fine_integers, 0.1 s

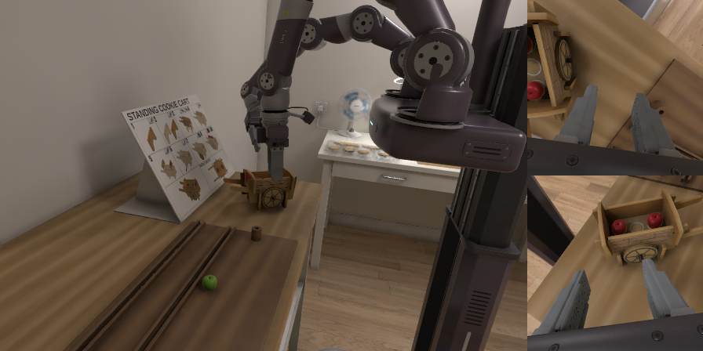R 441 -150 138, -45 61 -65, 81 59 0, 60. L 365 81 138, -9 2 -100, -38 92 5, 40. Base. Camera 197 927 432, 21 -92 -33, -97 -25 7
44084,-15003,13791,-10562,-20735,-4859,5969,36471,8086,13781,5943,-29971,-525,3985,0,0,0

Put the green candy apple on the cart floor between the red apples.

44079,-15010,13788,-10568,-20742,-4845,5969,36068,13447,13806,5217,-29730,-617,4285,-1,-7,-1
